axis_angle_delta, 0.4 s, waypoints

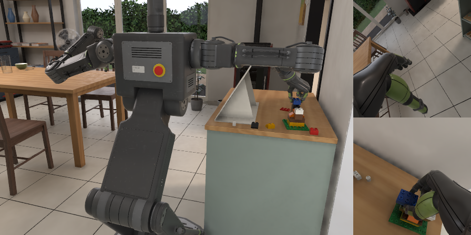R 395 -543 925, 33 5 -94, 16 -99 0, 15, tips 15 26 124, 15 66 125, 6 45 63, -10 43 56, -22 42 50. L 387 444 1028, 0 0 -100, -100 0 0, 96, tips 15 12 123, 21 -106 124, 4 -106 125, -13 -107 122, -28 -104 102. Base. Camera -1017 -465 1265, 89 33 -31, 35 -94 0

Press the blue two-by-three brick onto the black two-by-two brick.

right position: 0.0 0.0 -0.2; rotation: 0.31 -0.87 0.38 0.6; gripper: 0.0; thumb: 0.2 2.3 -0.7; index: 0.3 -2.3 -0.8; middle: 0.0 0.0 0.0; ring: 0.0 0.0 0.0; little: 0.0 0.0 0.0
left position: 0.0 0.0 0.0
base: 0.0 0.0 0.0
